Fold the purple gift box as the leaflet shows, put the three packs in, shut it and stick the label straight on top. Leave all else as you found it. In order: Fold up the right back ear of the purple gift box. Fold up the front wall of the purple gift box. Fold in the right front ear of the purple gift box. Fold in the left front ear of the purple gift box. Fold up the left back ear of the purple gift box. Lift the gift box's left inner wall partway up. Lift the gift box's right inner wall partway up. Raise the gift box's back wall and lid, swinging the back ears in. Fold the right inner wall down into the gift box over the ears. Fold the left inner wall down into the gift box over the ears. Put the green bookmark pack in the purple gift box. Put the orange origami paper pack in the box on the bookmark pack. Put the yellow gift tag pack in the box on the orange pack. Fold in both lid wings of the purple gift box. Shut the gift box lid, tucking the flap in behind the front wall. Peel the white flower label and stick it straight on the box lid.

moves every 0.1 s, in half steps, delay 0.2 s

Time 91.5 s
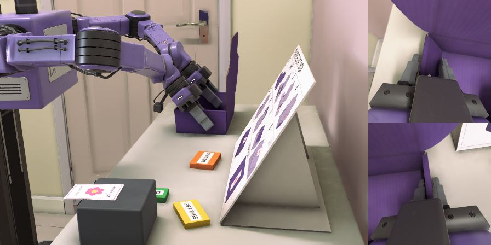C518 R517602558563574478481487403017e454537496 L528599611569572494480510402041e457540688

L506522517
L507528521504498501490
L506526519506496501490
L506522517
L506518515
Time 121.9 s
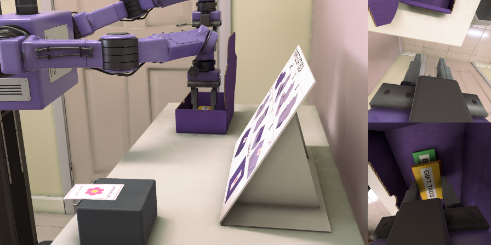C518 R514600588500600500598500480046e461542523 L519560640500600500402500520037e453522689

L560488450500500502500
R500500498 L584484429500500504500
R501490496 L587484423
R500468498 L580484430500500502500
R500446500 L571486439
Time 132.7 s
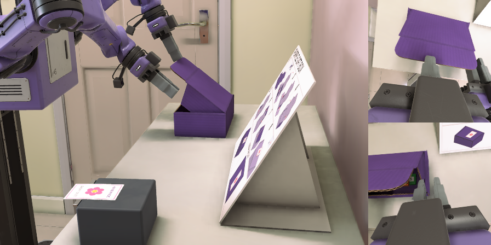C518 R495574550573568490494491401019e433513476 L495558589544590492481500402000e449499674

R574486479481464523500 L497508504499500494500
R575492491481464523500e522510513 L491516505497500488500
R577502507481464523500e538508528 L488520503496500482500
R577510521481464523495e552508544 L488518503496500482500
R577520537481464523500e562506561 L492512503498500486500
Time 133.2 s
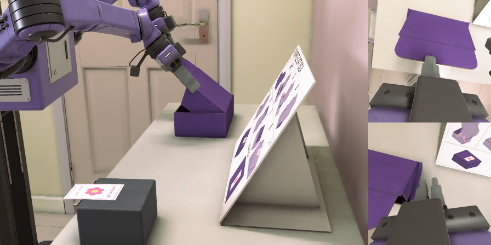C518 R510571543562579498523479405011e433516474 L494560589547588491481500402000e449499675

R573528549481462523495e567512572
R570538560481462523500e571518584
R565546571481462523500e570526594
R562552577481464523500e570534606
R559558583481464523500e565544617
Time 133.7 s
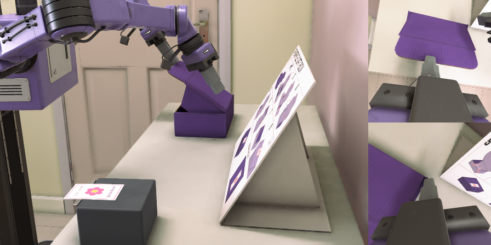C518 R527577553545589501554473420000e447518490 L492561589554584490481500402000e448498676

R557562586481464523500e558554630
R555568586480464521500e550566643 L500502500
R549568583482466518500
R540568578484470516500
R524560564487476512500
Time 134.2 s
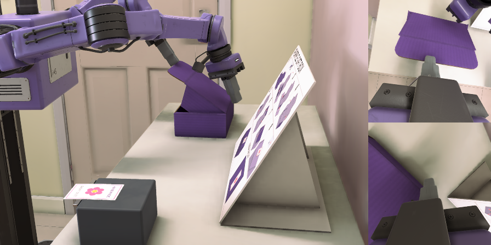C518 R540590571529596498577475442000e459530518 L492562589554584490481500402000e448498676

R501548544491484505500
R487532522494492497500
R485516506
R492506501500500496500
hold
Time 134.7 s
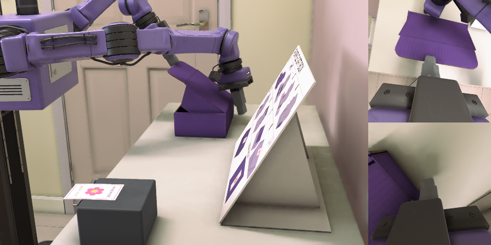C518 R541600580525597495585476452000e460537532 L492562589554584490481500402000e448498676

hold
hold
L506500499496500486500
L508502497494500470500
L508508497493500457500
R500502500 L506514497493502457500
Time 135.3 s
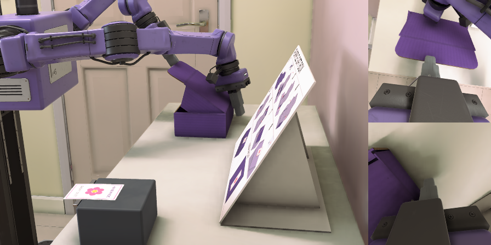C518 R541600580526597495584475452000e460537532 L493561589557582489481500402000e447498676

L502522498494502467500e505502493
L500530498496502480500
L498552500497500490500
L496570500497500494500
L502580500499500494500
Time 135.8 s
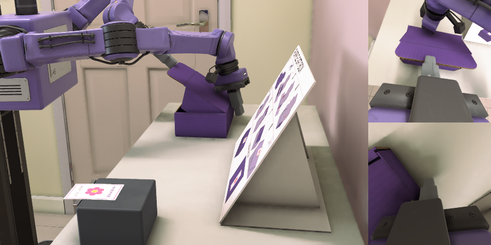C518 R540600580526596495584475452000e460537532 L491564589575564485480500402000e448497675

L514576498499500494500e537532471
L526566497499500492500e537536473
L532554494499500492500e534536478
L533544494499500492500
L532534494499500494500
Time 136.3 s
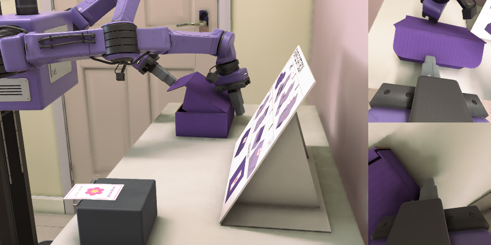C518 R541600579526596495584475452000e460537531 L492579589578560484480500402000e455503669

L528528497
L522524497500500498500
L522522497
L522520497
R506510499499500494500 L518516498
